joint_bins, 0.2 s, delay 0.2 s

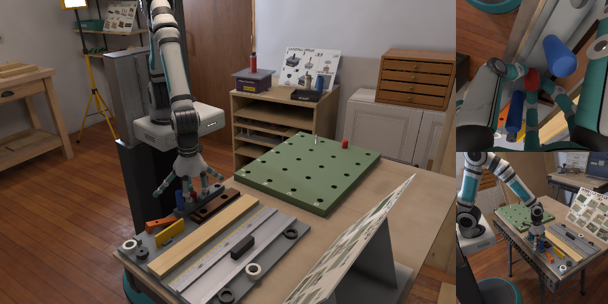R joints 26 14 129 0 36 -4, 415 -174 915, 0 0 -100, 93 -37 0, 29, tips 0 -22 146, 111 -36 131, 13 18 147, -14 19 146, -111 -36 131. Torso joints 670. Base. Camera 1155 -700 1523, -65 60 -46, 70 72 -5

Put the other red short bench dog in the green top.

128 128 128 128 128 128 28 128 130 128 128 128 128 127 126 128 129 127 128 128 128 128 128 128 128 128
